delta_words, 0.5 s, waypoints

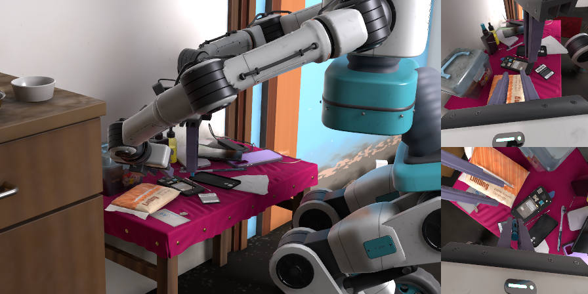R -56 627 1697, -1 100 0, 10 0 100, 13. L -127 626 1650, 25 57 78, 95 0 -30, 30. Base. Camera 706, 1 32 95, 100 -2 0

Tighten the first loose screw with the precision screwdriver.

R left 1 down 3 tipaway 0 close 13 L right 0
